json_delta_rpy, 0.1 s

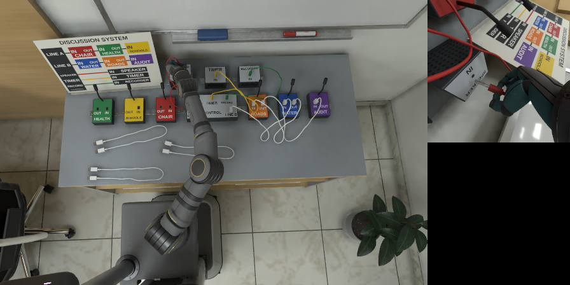R 724 -54 144, 75 -34 -57, 34 94 -11, 2, tips 14 28 89, 16 48 92, 5 38 52. Base. Camera 117 -148 1280, 23 -3 -97, -4 -100 2

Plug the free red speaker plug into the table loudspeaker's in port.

{"arm": {"grip": 0.00, "thumb": {"thumb_x": -0.1, "thumb_y": -4.0, "thumb_z": 3.0}, "index": {"index_x": 0.0, "index_y": 4.0, "index_z": 4.0}}}
